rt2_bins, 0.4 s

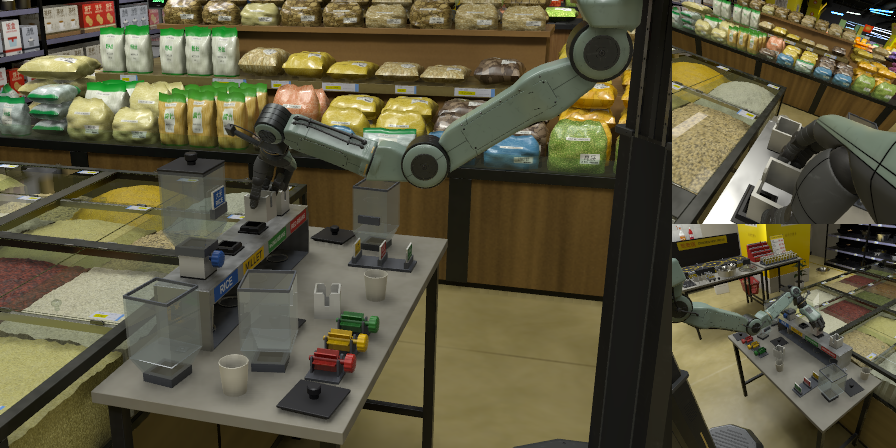R 677 -459 941, 26 -19 -95, -58 -82 0, 52, tips 20 19 149, 31 90 150, 8 90 150, -14 51 68. Base. Camera 1031 1436 1512, -26 -91 -32, -96 28 -1

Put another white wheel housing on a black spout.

0 140 123 126 127 128 133 173 128 128 128 128 128 128 128 128 128 128 128 128 128 128 128
